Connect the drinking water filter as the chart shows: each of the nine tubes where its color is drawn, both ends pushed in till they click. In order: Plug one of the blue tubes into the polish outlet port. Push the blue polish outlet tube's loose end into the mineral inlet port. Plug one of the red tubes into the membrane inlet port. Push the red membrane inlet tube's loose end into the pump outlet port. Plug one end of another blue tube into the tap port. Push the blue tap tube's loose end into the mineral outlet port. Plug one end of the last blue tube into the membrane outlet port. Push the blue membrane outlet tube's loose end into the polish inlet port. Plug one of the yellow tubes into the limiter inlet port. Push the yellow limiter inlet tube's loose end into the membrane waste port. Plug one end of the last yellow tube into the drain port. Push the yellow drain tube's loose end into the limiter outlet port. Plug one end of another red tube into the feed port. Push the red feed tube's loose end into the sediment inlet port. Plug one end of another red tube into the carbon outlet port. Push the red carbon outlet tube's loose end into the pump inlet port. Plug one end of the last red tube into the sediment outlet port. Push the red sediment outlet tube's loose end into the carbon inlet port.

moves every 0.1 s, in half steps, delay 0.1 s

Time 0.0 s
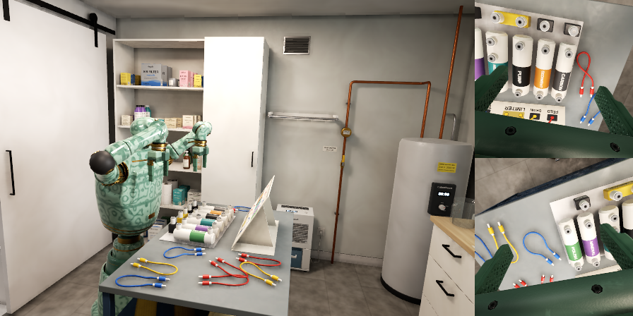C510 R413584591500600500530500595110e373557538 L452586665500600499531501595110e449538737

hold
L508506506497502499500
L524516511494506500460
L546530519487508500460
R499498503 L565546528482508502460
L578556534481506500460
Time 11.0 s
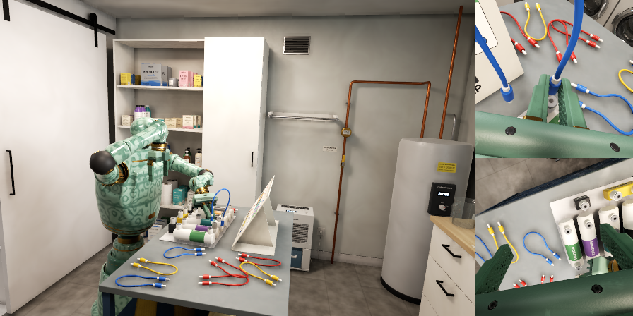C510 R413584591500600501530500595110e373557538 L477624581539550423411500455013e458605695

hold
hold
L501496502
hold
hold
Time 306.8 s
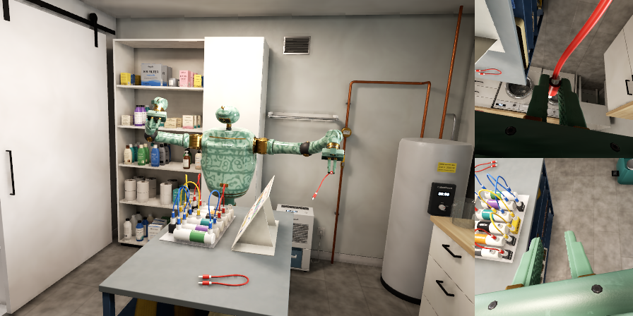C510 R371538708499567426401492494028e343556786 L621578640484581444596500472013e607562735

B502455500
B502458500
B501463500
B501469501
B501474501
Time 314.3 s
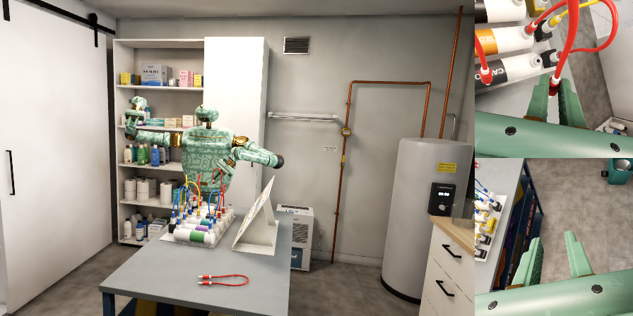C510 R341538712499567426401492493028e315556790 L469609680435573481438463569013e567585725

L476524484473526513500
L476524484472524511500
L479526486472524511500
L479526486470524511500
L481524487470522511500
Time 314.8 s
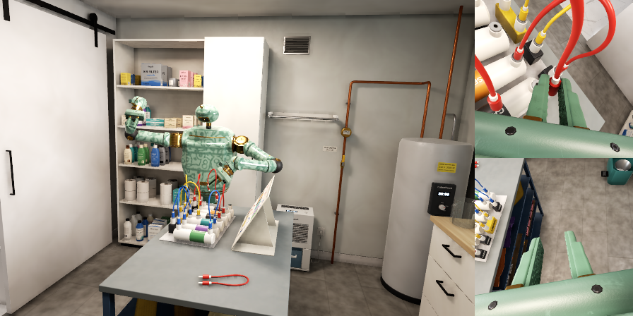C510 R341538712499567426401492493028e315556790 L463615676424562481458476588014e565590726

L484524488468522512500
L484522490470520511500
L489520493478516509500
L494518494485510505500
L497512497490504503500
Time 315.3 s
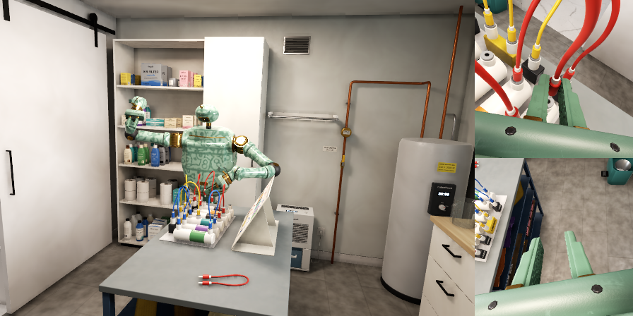C510 R341538712499567426401492493028e315556790 L458622673415549482477497597014e562597727

hold
L501500502500500500500
hold
hold
hold
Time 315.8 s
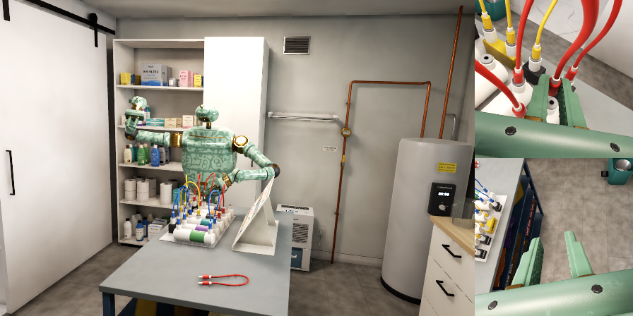C510 R341538712499567426401492493028e315556790 L458623672414547481479500598014e562599728

hold
hold
hold
hold
hold
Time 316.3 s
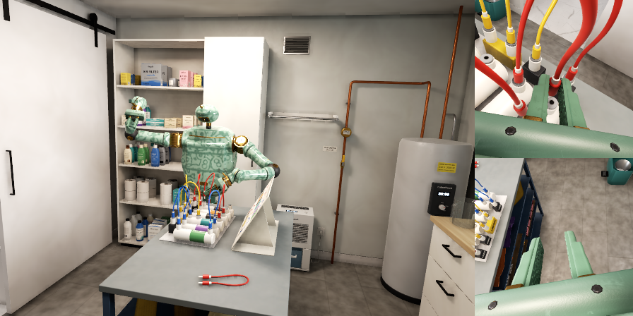C510 R341538712499567426401492493028e315556790 L458623672414547481479500598014e562599728

L502508506499500503500
L501516510
L501518510499500503500
L500516508
L497514503498500501500
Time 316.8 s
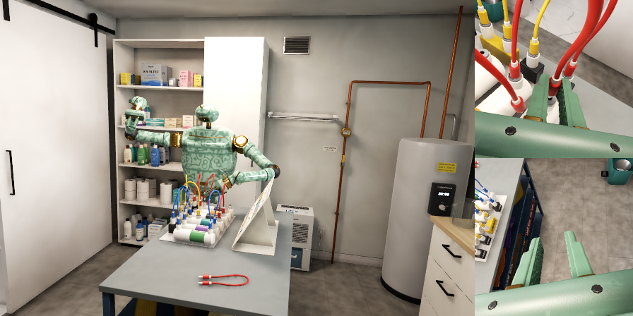C510 R341538712499567426401492493028e315556790 L458627674413546481479501598014e563600730

L494514502
L496512501
L498510501
L498510501
hold
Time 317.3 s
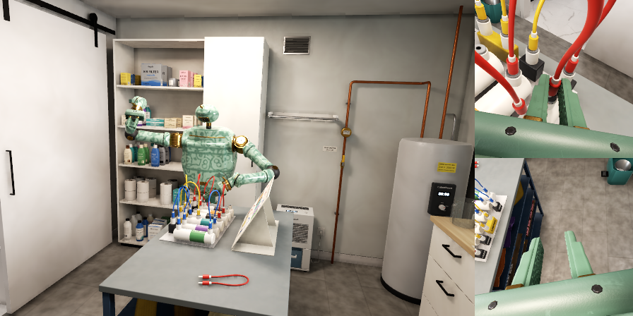C510 R341537712499567426401492493028e315556790 L458630674413545480479502598014e562602730

hold
hold
L498512501
L501520502
L501524502
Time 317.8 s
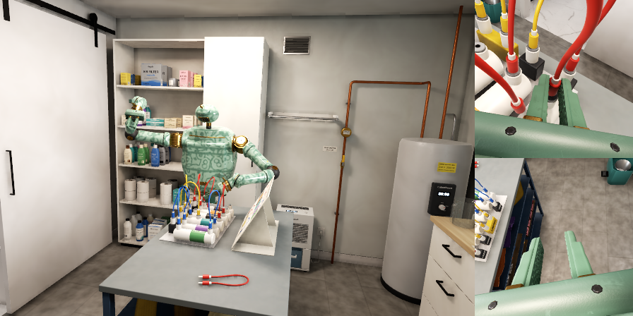C510 R341538712499567426401492493028e315556790 L458631674413545480479502598014e562602730

L501528502
L499526503
hold
L498510501
L500504500
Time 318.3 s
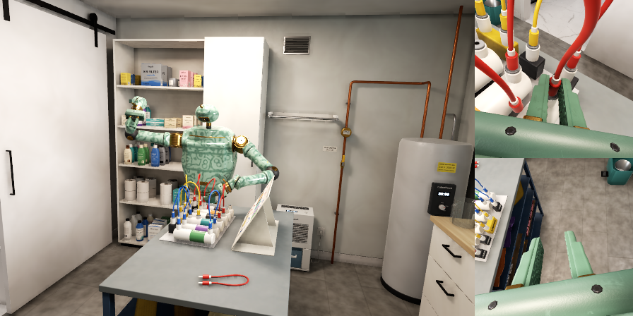C510 R341538712499567426401492493028e315556790 L458632674413544480479502598014e561604731

L501502502
hold
hold
L501502502502502499512
hold
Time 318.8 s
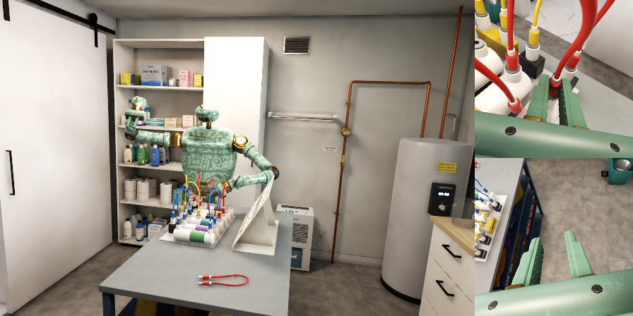C510 R341538712499567426401492494028e315556790 L458632674413545481479501598018e561603731

hold
L500498500
L503498501499498498500
L518494509501496496500
L534490515501492491500
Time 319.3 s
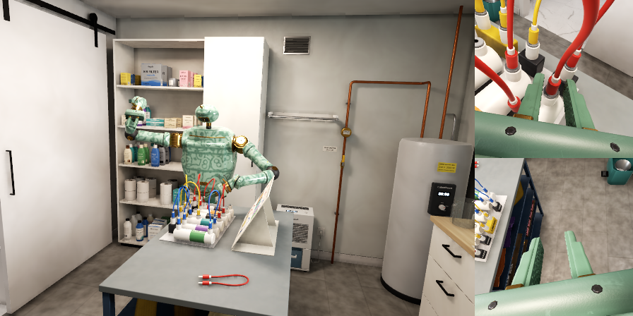C510 R341538712499567426401492493028e315556790 L458632674413546481479501598026e562603731

L549498503504482486500
L555510487510474484500
L545516471514470491500
L529516459517468501500
L511514463514472506500
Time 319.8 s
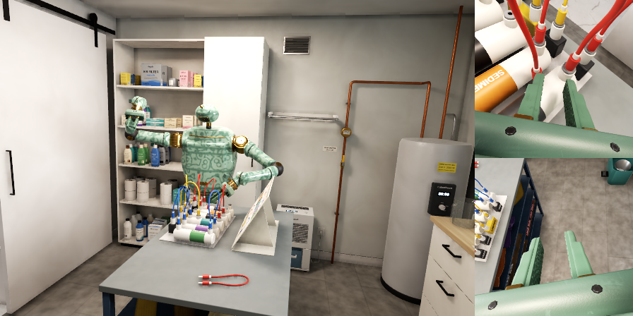C510 R341538712499567426401492493028e315556790 L470634670424556467457494590026e568597734

L499510475513478508500
L496504489508488506500
hold
hold
hold
L496506499499488498500
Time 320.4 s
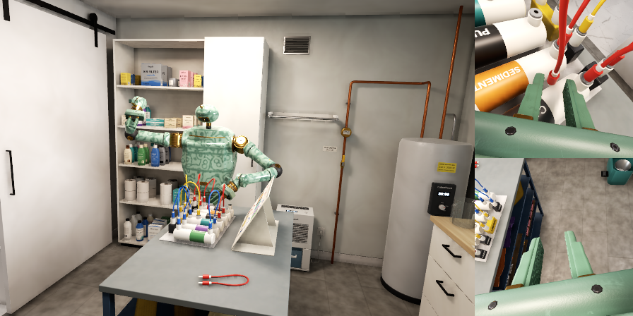C510 R341538712499567426401492493028e315556790 L470635667425555463449487585026e567600734

L489510499499480498500
L482512497498480501500
L481514491498484501500
L482514489e481518493
L484512490e486508490
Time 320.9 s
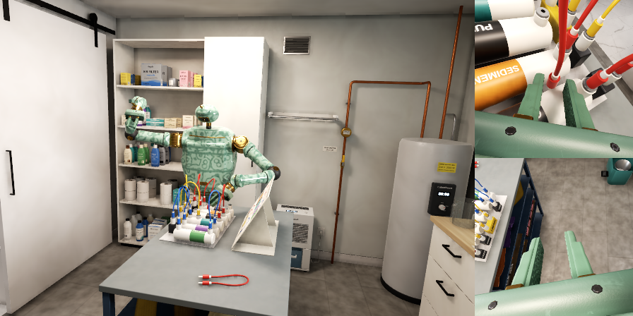C510 R341538712499567426401492494028e315556790 L467638666431555453438488577026e564605735

hold
L497502499
hold
L500498500500500500475
hold
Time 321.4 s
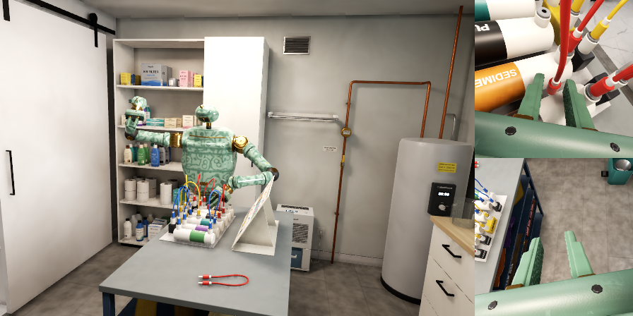C510 R341537712499567426401492493028e315556790 L465640664431555452437488577026e561606733

hold
L501500502
hold
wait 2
L498482492501504497500
L495466483503508497500
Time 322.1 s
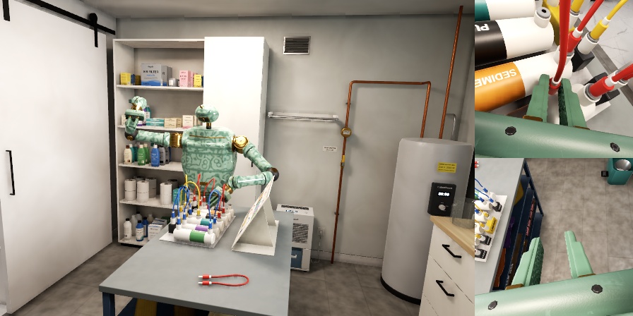C510 R341538712499567426401492493028e315556790 L465639664431555453438488577014e561605732

L488456468505514494500
L481454453504518492500
L474454445504520492500
L469458447504522492500
L461460449502526493500
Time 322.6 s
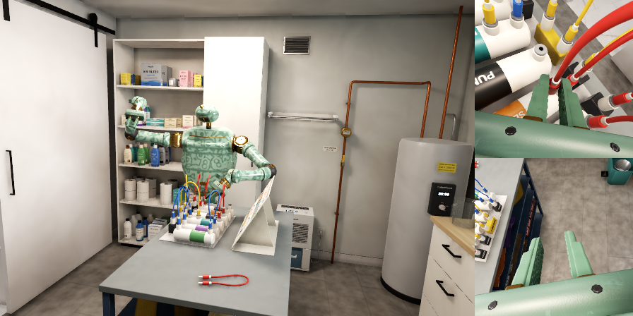C510 R341538712499567426401492494028e315556790 L460628653428560465449488585014e556598722

L458464452496530495500
L458476454488530495500
L463488457482526497500
L477500465483518499500
L490510476487512500500
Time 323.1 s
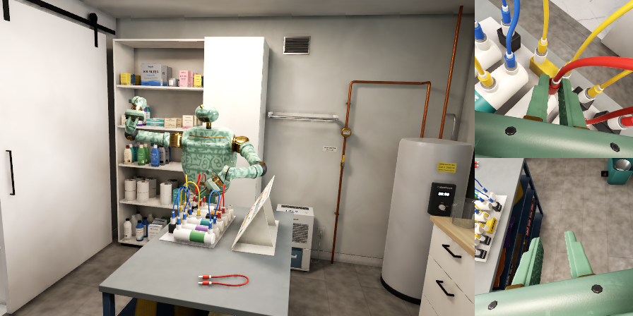C510 R341538712499567426401492494028e315556790 L450622641424562479471497596014e539592709

L498508488
hold
hold
hold
hold
hold
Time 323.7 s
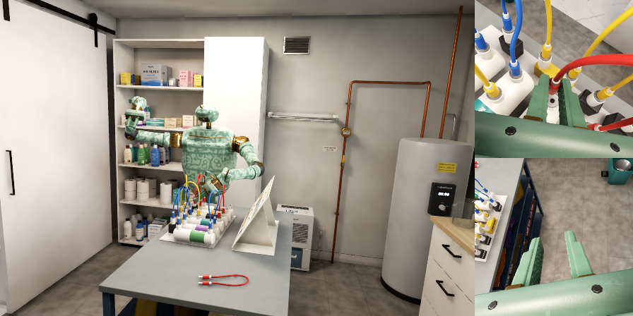C510 R341538712499567426401492493028e315556790 L449624639423561480475501597014e535593708

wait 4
L504506505501500502500
L507514510
L506516513499500504500
L503516510
L500514506501500502500
L499514503
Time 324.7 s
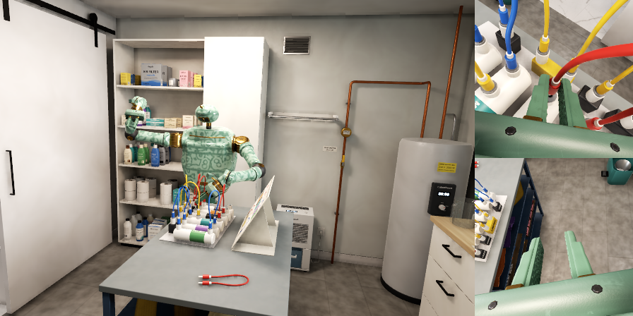C510 R341538712499567426401492493028e315556790 L450627641422559479475500597014e537596710

L498512501
L498512501
hold
hold
hold
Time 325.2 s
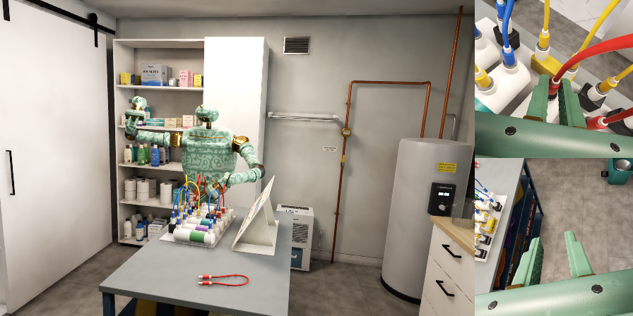C510 R341537712499567426401492493028e315556790 L450629641422559479475500597014e537597710

L500514500
L500522500
L500526500
L500528500
L500528500
L500518500
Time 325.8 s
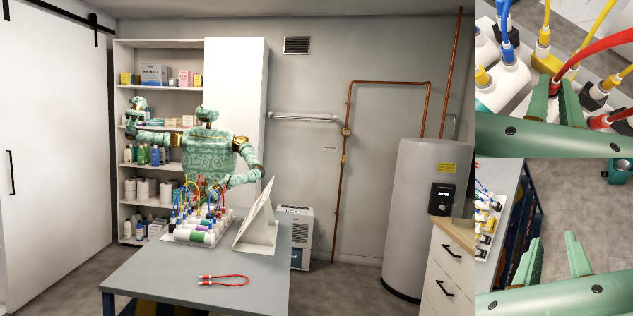C510 R341537713499567426401492494028e315556790 L450632641421558479475500597014e536599711

L500510500
L500504500
L500502500
hold
hold
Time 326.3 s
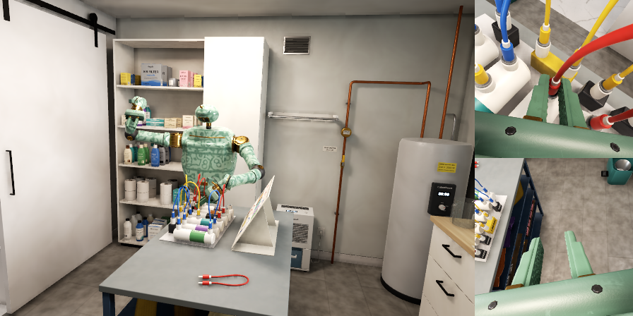C510 R341538712499567426401492494028e315556790 L450632641421558480475500597014e536598711

L501502502499500498515
hold
L500500500
hold
L509492503
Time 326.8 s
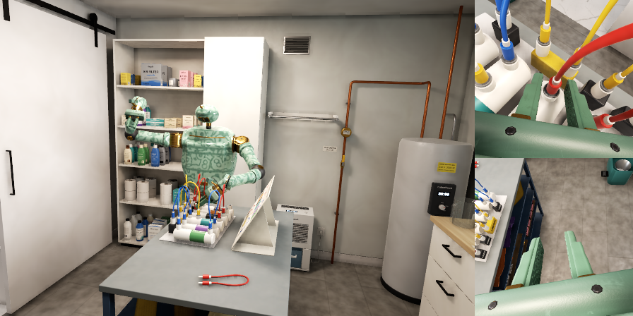C510 R341538712499567426401492493028e315556790 L450632641422559479475500597029e536598711

L526480509
L543462516
L556444526
L559430540
L553420550499500498500
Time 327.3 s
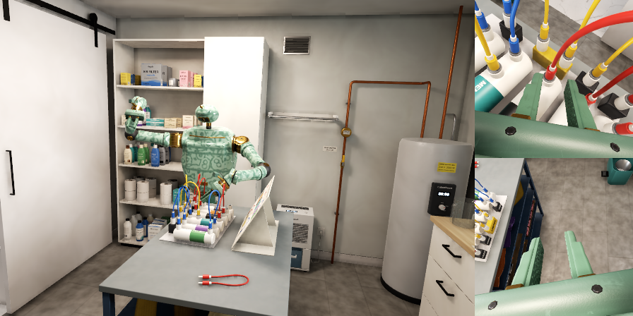C510 R341538712499567426401492493028e315556790 L459623645422559479474500597029e545595713

L545416555497500497500
L542414554496500495500
L545414551
L550414552499500496500
L552414551499500496500
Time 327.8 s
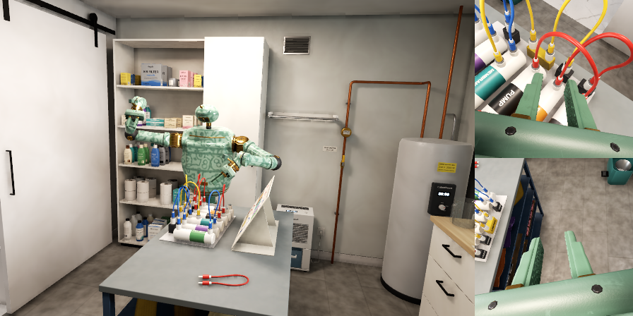C510 R341538712499567426401492493028e315556790 L473599660425561476473504596029e565582723

L551416549499500496500
L552416547499498496500
L554416546
L556418545499498498500
L556418545501498496500
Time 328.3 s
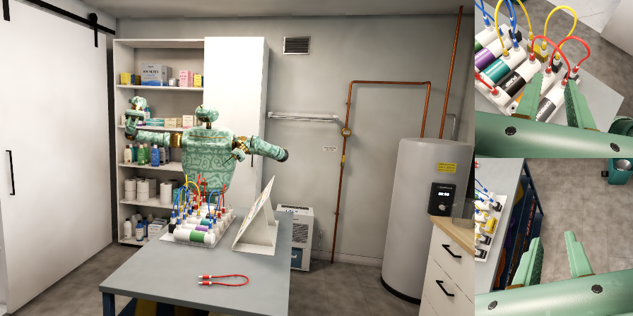C510 R341538712499567426401492493028e315556790 L486579671427563474471507596029e574573731

L557418547501496496500
L557420547501496496500
L554428544501496496500
L544440539501496497500
L533456532501496497500
